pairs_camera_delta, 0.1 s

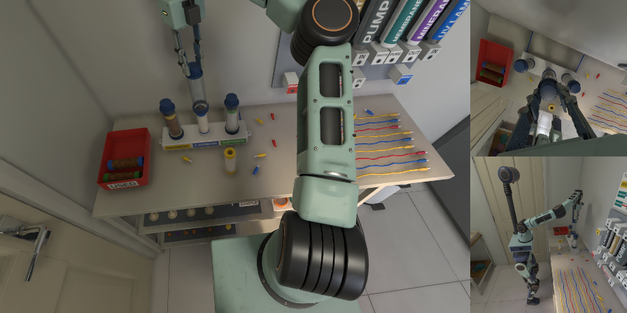R -127 -274 644, 0 55 83, 72 -58 38, 38. Base. Head -8 57. Camera 743, 0 -55 -84

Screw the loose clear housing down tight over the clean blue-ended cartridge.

position x=+0 y=+18 z=+27 rotation rx=+0.0 ry=-0.1 rz=+0.1 grip=-9 | base forward=+0 left=+0 turn_left=+0.0
